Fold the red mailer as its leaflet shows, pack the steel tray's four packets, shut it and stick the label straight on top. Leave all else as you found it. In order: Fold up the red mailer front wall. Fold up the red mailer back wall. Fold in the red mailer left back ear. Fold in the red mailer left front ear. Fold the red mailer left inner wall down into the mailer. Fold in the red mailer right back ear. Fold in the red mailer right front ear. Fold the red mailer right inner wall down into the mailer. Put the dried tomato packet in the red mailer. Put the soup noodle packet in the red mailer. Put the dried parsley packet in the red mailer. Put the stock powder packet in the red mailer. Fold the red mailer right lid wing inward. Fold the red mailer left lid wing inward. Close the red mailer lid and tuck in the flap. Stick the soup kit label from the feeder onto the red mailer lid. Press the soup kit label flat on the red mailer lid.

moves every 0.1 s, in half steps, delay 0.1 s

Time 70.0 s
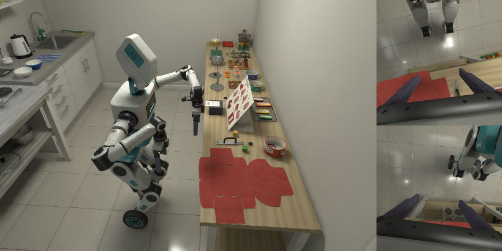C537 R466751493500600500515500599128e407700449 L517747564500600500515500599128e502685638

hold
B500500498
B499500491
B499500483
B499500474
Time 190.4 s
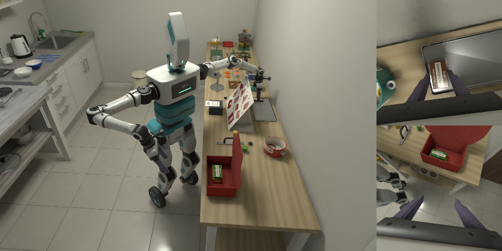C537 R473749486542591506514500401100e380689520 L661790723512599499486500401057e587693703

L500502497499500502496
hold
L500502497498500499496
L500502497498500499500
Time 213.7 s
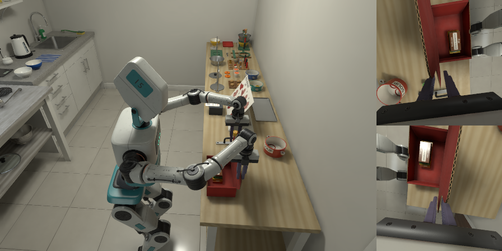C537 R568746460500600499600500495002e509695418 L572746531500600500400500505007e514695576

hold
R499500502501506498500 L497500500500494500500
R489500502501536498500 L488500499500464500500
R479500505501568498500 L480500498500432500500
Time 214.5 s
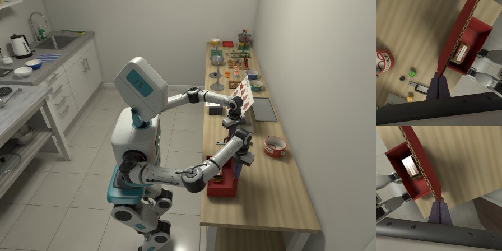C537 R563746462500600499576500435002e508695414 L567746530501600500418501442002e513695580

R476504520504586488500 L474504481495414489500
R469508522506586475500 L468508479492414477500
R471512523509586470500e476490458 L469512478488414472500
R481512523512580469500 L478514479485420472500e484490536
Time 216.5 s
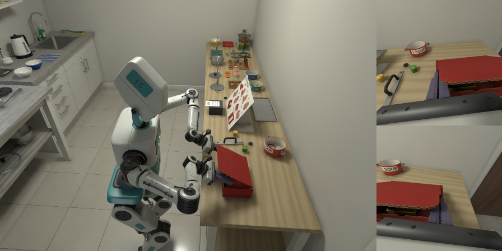C537 R563767468587550496493505400002e502710400 L566766524587550496497496400002e509709598

hold
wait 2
L500502500500500500520
hold
hold
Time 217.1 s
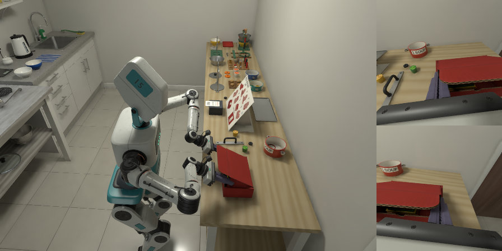C537 R563766469587550496493505400002e502710400 L566766524587550496497496400002e509709598

hold
hold
hold
L482488502
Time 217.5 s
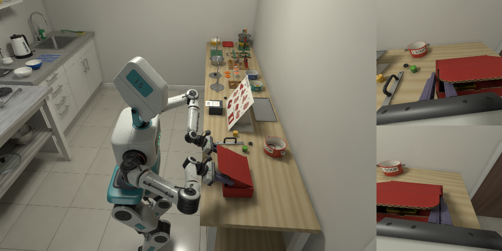C537 R563766468586550496493505400002e502709400 L566767524587550496497496400022e509709598

L448468507
L437460529495500504500
L460470560490502510500e445476584
L483484564480506525500e414474613
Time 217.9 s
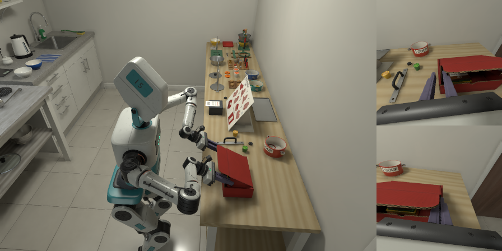C537 R563766468586550496493505400002e502709400 L556761528585552494497493400022e507707602

R500500500 L489488539464510540500e399478610
L491484516455510552500
L494482505457508556500
L493482500457508556500e457510533
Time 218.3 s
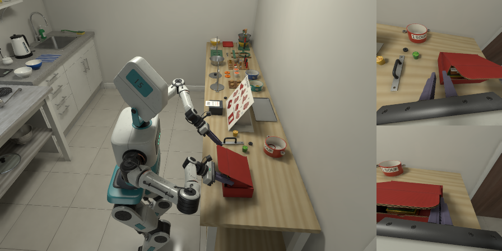C537 R563766468586550496493505400002e502709400 L554757536565571473498466406022e488702624

L491484499455508556500e471522523
L490486497450510553514e481532516
L491486491442512540500e477542518
L491490491438514532500e481546513
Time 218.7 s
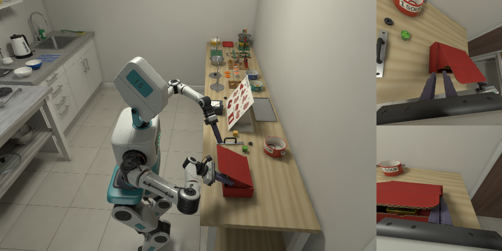C537 R563766468586550496493505400002e502710400 L552753536532575442511437423022e481706629

L491490491436514530500
L494488488438516532500
L494488488439518533500
L494488488438520534500
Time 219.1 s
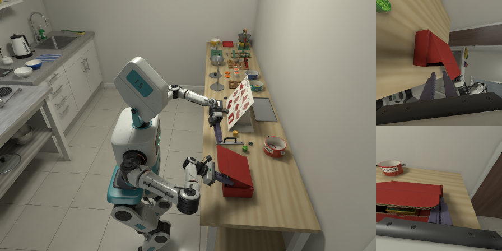C537 R563766468586550496493505400002e502710400 L551751534505541409526411462031e481720629

L494488491440524536500
L495486486447524533500
L496488478455524529500
L495492462465520524500
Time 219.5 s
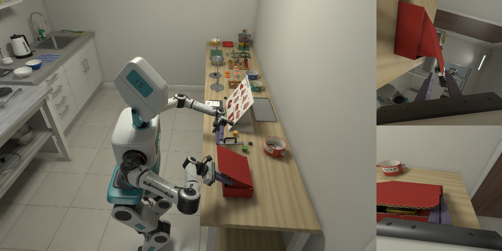C537 R563766468586550496493504400002e502710400 L550749532485504401543410490036e488730622

L496496438481510513500
L496498433495502504464
L498500459
hold
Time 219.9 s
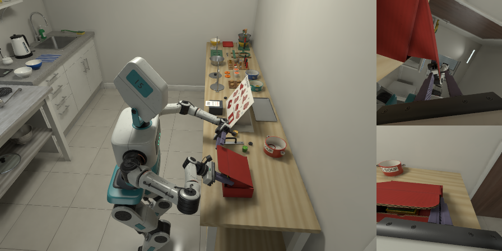C537 R563766468586550496493505400002e502710400 L549748519479490403550413498036e495738612

L500500500500500500500
hold
hold
R500500500500500500520
hold
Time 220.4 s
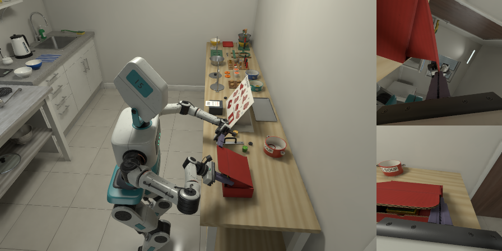C537 R563766468586550496493504400002e502710400 L549748519479490403550413498002e495738612

hold
R500500500
hold
hold
R487492498
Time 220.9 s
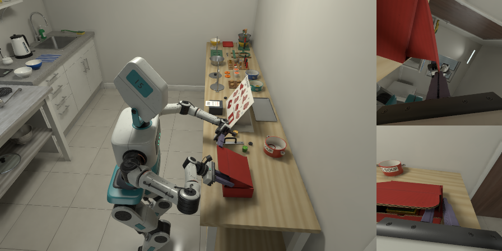C537 R563766468586550496493504400022e502710400 L549748519478490403550413497002e495738612

R454472496
R437460484
R459468458e464482457
R503472445500498503500e446472439
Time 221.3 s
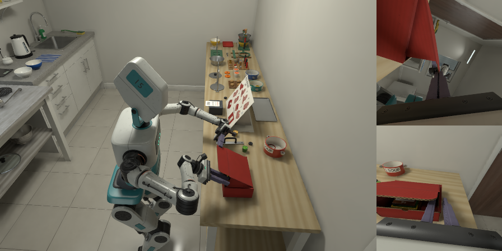C537 R555761467586550496493505400022e500708397 L549748519478490403550413497002e495738611

R549458466505492514500
R578448504509486519540
R583460545510484520540
R582482574509484519540e539474548
